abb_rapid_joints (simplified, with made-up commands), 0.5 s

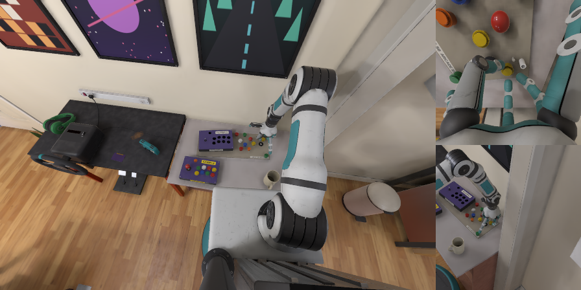R joints 8 62 92 0 25 52, 597 -72 39, 0 0 -100, 50 -87 0, 32, tips 0 -24 147, 112 -36 129, 14 19 146, -14 19 147, -113 -36 129. Torso joints 696. Camera 9 190 971, 48 3 -87, 6 -100 0
MoveAbsJ [7.8,62.3,92.1,0.4,25.5,51.8], v10, fine, tool0;
g_MoveTo 31.9;
Set_thumb [0.0,-24.0,146.6];
Set_index [112.5,-36.2,129.2];
Set_middle [14.0,19.4,146.5];
Set_ring [-14.2,19.3,146.6];
Set_little [-112.5,-36.3,128.9];
Set_torso [696.3];

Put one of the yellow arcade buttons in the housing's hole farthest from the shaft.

MoveAbsJ [7.8,63.9,91.1,0.4,24.8,51.7], v30, fine, tool0;
g_MoveTo 7.7;
Set_thumb [0.0,-16.3,145.8];
Set_index [112.8,-36.2,129.0];
Set_middle [9.8,13.5,145.6];
Set_ring [-10.0,12.9,145.9];
Set_little [-112.7,-36.2,129.0];
